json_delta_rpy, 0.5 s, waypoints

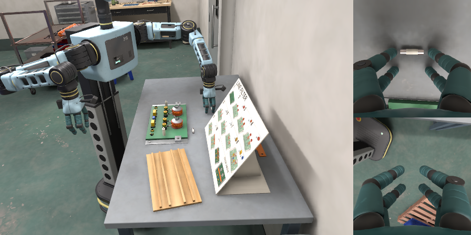R 241 -442 199, 0 0 -100, 54 -84 0, 24, tips 19 -20 131, 19 20 131, -19 20 131, -19 -20 131. L 515 185 15, -1 1 -100, 52 -85 -1, 49, tips 19 33 131, 19 -32 131, -19 -33 131, -19 32 131. Base. Camera 966 -953 713, -43 74 -53, 88 47 -6

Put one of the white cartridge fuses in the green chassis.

{"right": {"position": {"x": -0.2, "y": -0.2, "z": -0.1}, "rotation": {"roll": 0.2, "pitch": 0.2, "yaw": 0.4}, "thumb": {"thumb_x": 0.0, "thumb_y": -0.4, "thumb_z": 0.2}, "index": {"index_x": 0.0, "index_y": -0.2, "index_z": -0.1}, "middle": {"middle_x": 0.0, "middle_y": -0.6, "middle_z": -0.6}, "ring": {"ring_x": 0.0, "ring_y": 0.6, "ring_z": 0.4}}, "left": {"position": {"x": -0.3, "y": 0.1, "z": -0.6}, "rotation": {"roll": 0.1, "pitch": -0.1, "yaw": 0.5}, "grip": 0.30, "thumb": {"thumb_x": 0.0, "thumb_y": -7.7, "thumb_z": -0.9}, "index": {"index_x": 0.0, "index_y": 10.8, "index_z": -1.4}, "middle": {"middle_x": 0.0, "middle_y": 11.3, "middle_z": -1.4}, "ring": {"ring_x": 0.0, "ring_y": -10.8, "ring_z": -1.4}}, "base": {"forward": 0.1, "left": -0.1, "turn_left": 0.0}}
